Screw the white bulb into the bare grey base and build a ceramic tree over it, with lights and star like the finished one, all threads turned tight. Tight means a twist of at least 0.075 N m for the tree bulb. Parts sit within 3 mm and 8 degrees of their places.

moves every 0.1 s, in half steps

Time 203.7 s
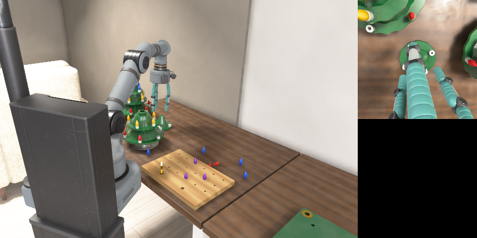C524 R471640586495600494400496508064e453568535

R508536512503496499500
R502524505
hold
hold
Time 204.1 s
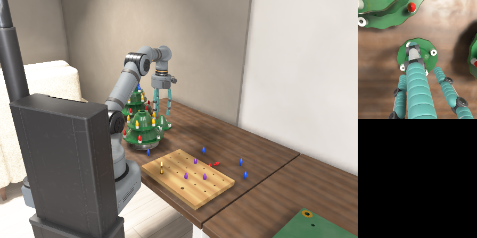C524 R472645587495600495400496506064e453571537

R500500500
hold
R500504500
R500514500
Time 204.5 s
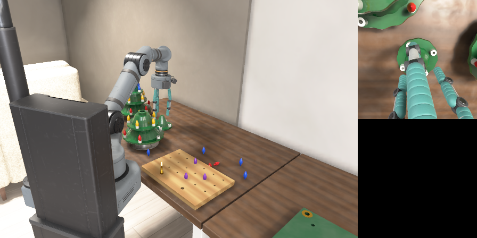C524 R472646587496600495400496506064e453571536

R500526500
R500534500
R500536500
R500530500
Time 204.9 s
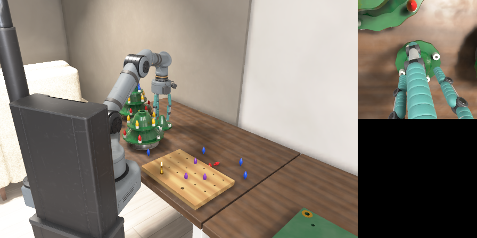C524 R472653587495600495400496506064e452573537

R500522500
R500512500
hold
hold
R500500500500500500479
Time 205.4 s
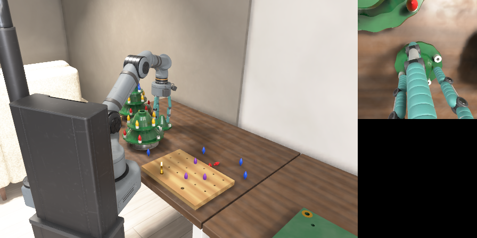C524 R472655587496600495400496506064e452573537

hold
hold
hold
hold
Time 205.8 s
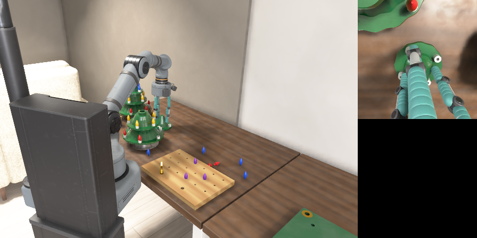C524 R472655587495600495400496506054e452574537

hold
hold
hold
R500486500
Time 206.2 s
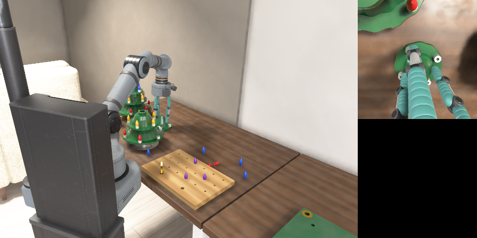C524 R472655587495600495400496506053e452574537

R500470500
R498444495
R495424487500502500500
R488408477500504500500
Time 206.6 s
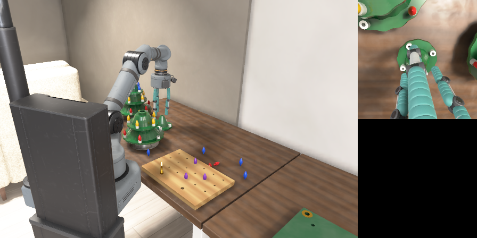C524 R471642585496600496400496507054e452569535

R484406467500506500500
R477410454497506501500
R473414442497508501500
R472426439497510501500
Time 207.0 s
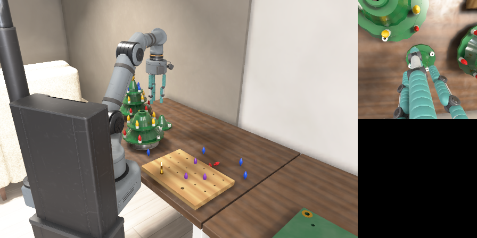C524 R466622575496600497401496513043e448558525

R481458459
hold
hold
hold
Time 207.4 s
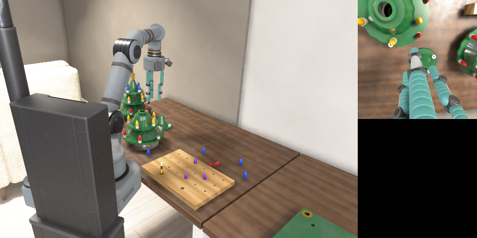C524 R465619572495600495401496514043e446554521

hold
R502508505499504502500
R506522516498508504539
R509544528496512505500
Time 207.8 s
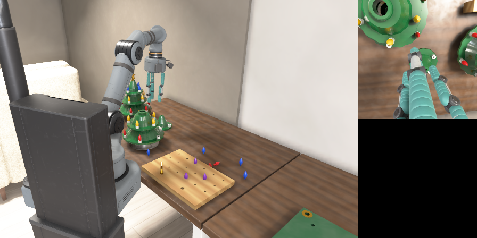C524 R465622574493600494402494518046e447556523

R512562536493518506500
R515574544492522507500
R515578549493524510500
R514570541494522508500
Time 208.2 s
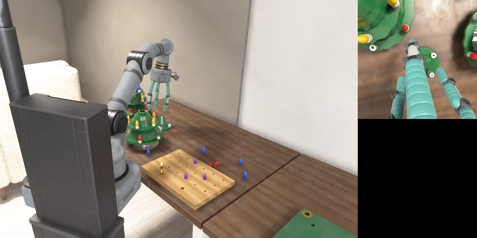C524 R468638583486598489407490535078e456569536

R512554532496516505500
R506536520499510502500
R503522512501506503500
R501510507
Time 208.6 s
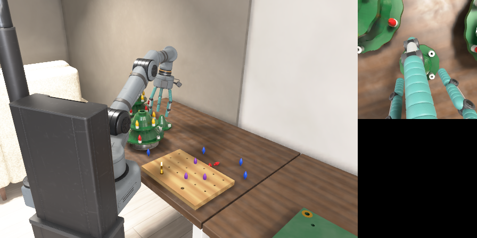C524 R469645587483598488410489541082e460578541

hold
hold
R500498500
R500500500
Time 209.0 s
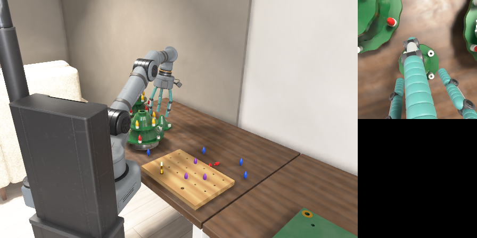C524 R470645587483598488410489541082e460578541

R502512501
R500526500
R499536502
R499542502
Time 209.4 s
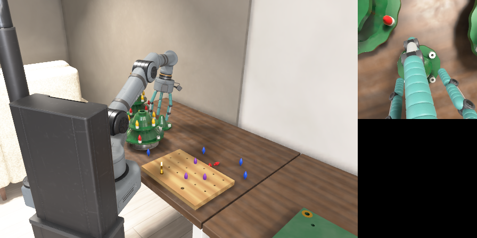C524 R470652587482598488410489541082e460579542

R502542501
R500538500
R500530500
R500520500
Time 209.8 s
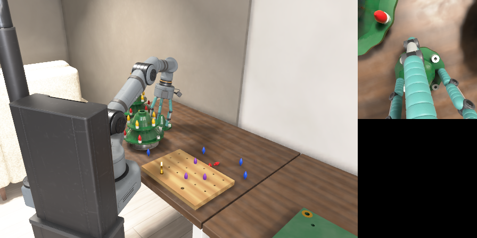C524 R470659587482598488410489541082e459582542

R500510500
hold
hold
R500500500500500500475
hold
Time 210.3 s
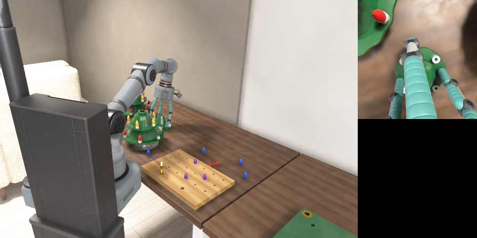C524 R470660587483598489410489541082e459583542

hold
hold
hold
R500500500
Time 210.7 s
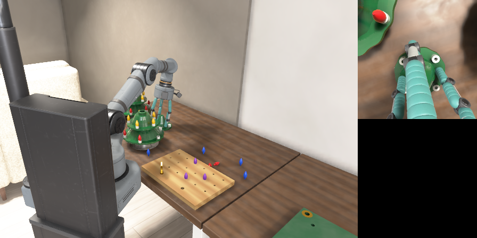C524 R470660587483598489410489541071e459583542

hold
hold
hold
R500488500
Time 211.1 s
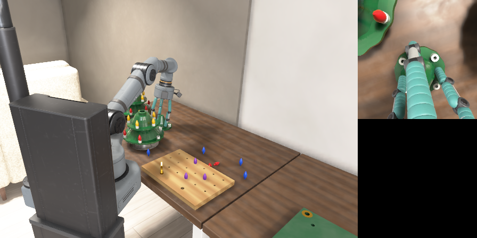C524 R470659587483598489410489541068e459582542

R500472500
R500468500500500500500
R500470500
R500482500
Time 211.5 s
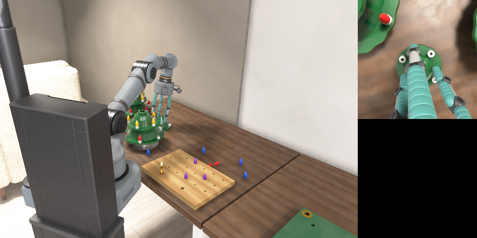C524 R470653587483598489410489541057e459580542

R500494500
hold
hold
R502500501503494497540
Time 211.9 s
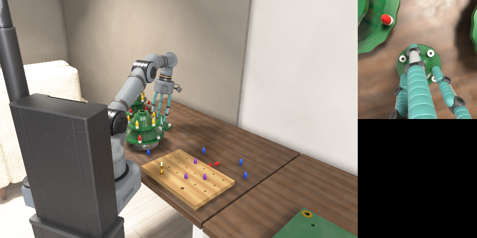C524 R470652587483598489409489541057e459580542

R505502504505488494540
R506500505508484493540
R509502504509480491540
R508502506509478489540
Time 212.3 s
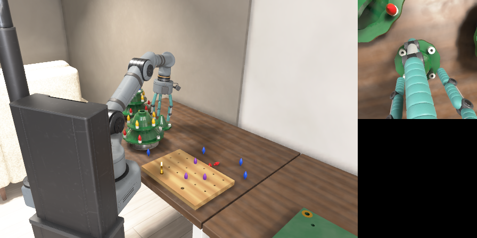C524 R471653588490599493404493528082e456577540

R506502507509480489540
R508502506509482489535
R509500504509482491500
R505500502508486493500
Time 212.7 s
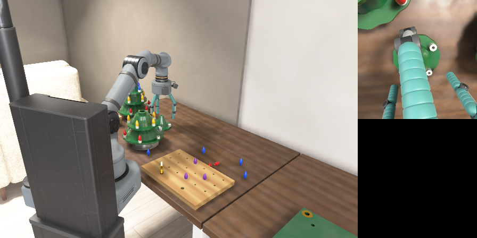C524 R473653590498600499401498514118e451574537

R504502502504492495500
R501508503
R500518500
R500524500
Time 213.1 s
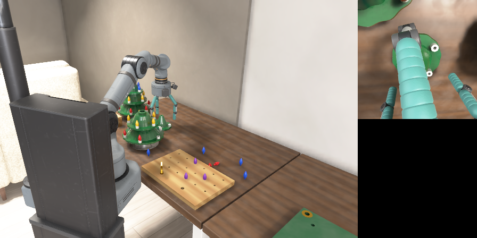C524 R473656590499600500401499512122e450574536

R500528500
R500530500
R500532500
R500528500
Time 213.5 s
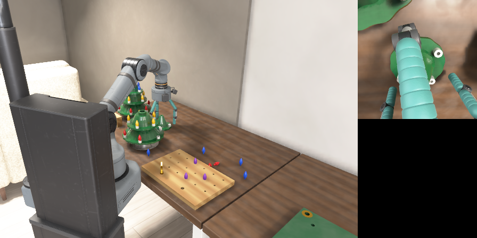C524 R473662590499600500401499512122e450576537

R500524500
R500520500
R500512500
R500504500
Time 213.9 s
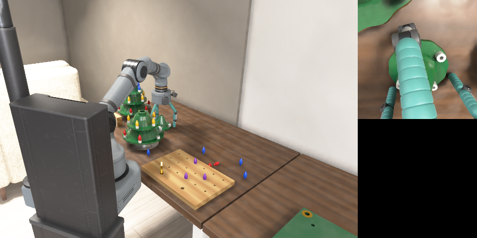C524 R473666590499600500401499512122e450578538

hold
hold
R500500500501500498473
hold
R500500500
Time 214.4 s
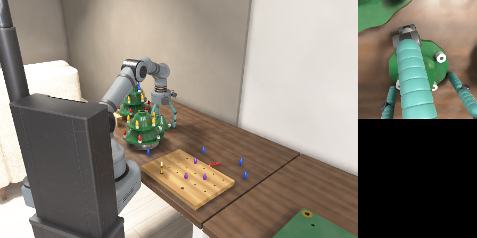C524 R473666590500600501401500512119e449578538

hold
hold
hold
hold
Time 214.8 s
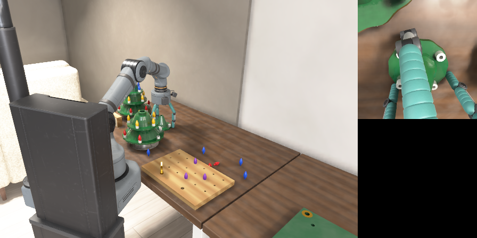C524 R473666590500600501401500512109e449578538

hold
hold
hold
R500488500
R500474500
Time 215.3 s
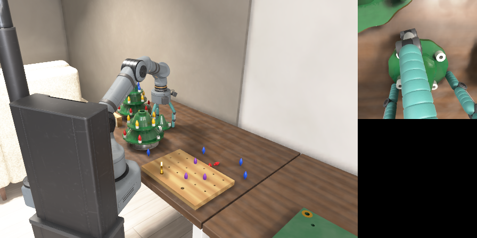C524 R473664590500600501401500512108e449577537

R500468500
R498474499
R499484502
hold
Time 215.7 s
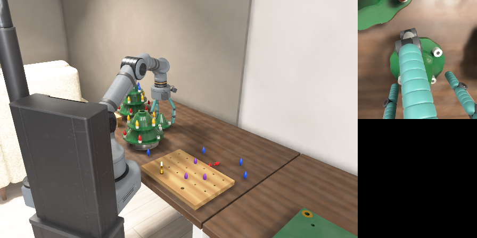C524 R473659590500600501401500512109e449575537

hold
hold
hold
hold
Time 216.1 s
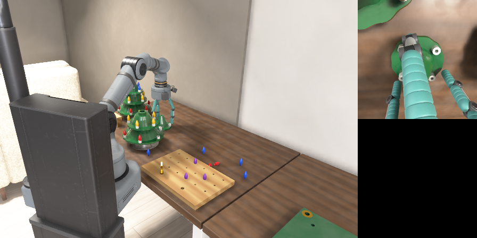C524 R473660590500600501401500512095e449575537

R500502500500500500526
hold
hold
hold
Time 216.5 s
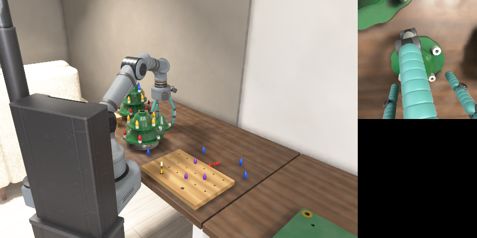C524 R473660590500600501401500512114e449575537

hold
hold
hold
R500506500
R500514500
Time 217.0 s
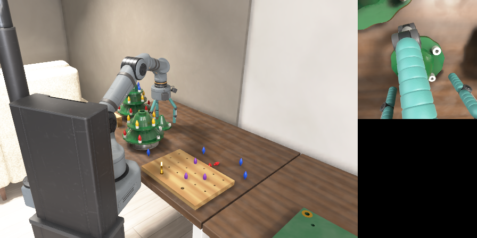C524 R473660590500600501401500512122e449575537

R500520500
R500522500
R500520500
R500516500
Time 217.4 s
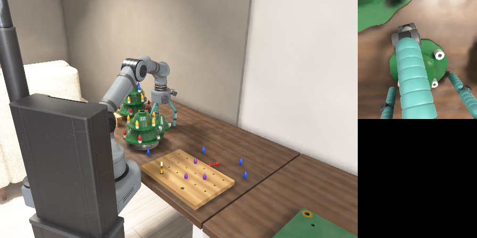C524 R473665590500600501401500512122e449577537

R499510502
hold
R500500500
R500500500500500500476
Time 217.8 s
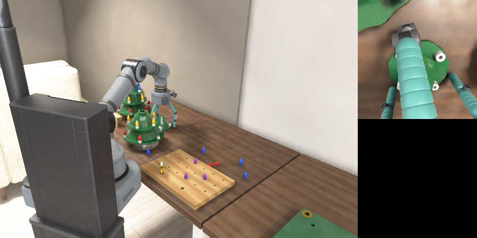C524 R473666590500600501401500512122e449578538

R500500500
hold
hold
hold
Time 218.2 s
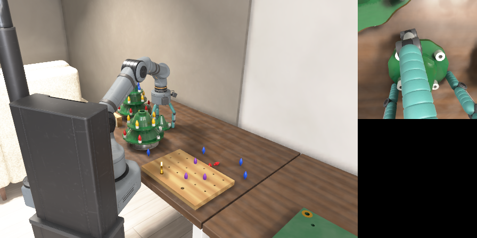C524 R473666590500600500401500512108e449578538

hold
hold
hold
hold
hold
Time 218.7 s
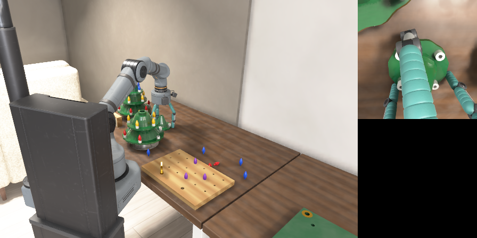C524 R473666590500600500401500512107e449578538

R500486500
R500474500
R500470500
R500474500
